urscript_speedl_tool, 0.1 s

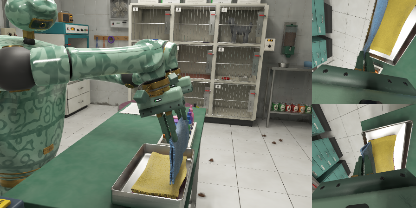R 47 251 663, 31 95 -7, -92 32 21, 5. L 91 250 854, 30 95 -8, -93 31 19, 5. Base. Camera 430, 1 24 97, 100 -3 0

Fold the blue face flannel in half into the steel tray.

speedl(in_tool([-0.007, -0.015, 0.082, 0.00, 0.00, 0.00]), a=5) # right
rq_move(255) # right
speedl(in_tool([-0.003, -0.012, 0.087, 0.13, -0.04, -0.02]), a=5) # left
rq_move(255) # left
set_base([0.000, 0.000, 0.00])
